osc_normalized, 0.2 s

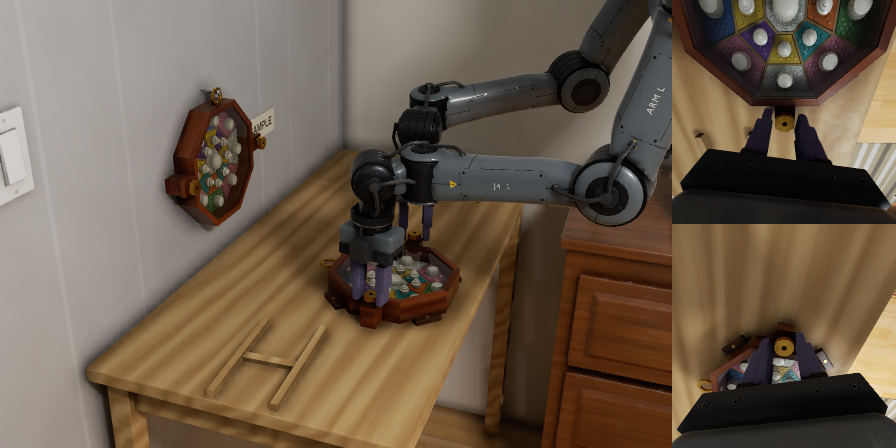R 448 -75 59, 1 0 -100, -96 -29 -1, 33. L 468 180 60, 0 0 -100, -97 26 0, 33. Base. Camera 185 1313 719, 26 -87 -42, -96 -29 0

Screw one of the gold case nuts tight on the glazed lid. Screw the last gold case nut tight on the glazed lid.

[0.002, 0.003, 0.004, -0.005, -0.001, 0.703, 0.29, 0.000, -0.005, 0.000, 0.000, 0.001, 0.707, 0.29, 0.000, 0.000, 0.000]
